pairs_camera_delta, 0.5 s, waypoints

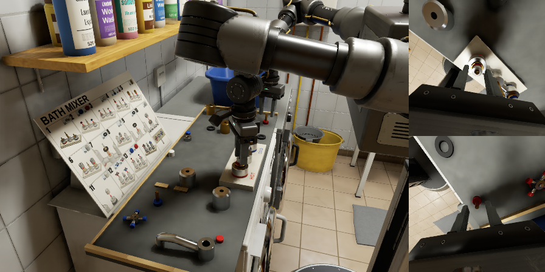R 251 -95 1234, 1 88 47, -84 -25 48, 38. L 105 59 880, 1 88 47, -21 -46 87, 36. Base. Camera 1407, -1 -88 -47

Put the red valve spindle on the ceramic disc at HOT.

R: position x=+0 y=+30 z=+16 rotation rx=-0.1 ry=+0.1 rz=-0.1 grip=-23 | L: position x=-1 y=-10 z=-6 grip=-1 | base forward=+0 left=+0 turn_left=+0.0
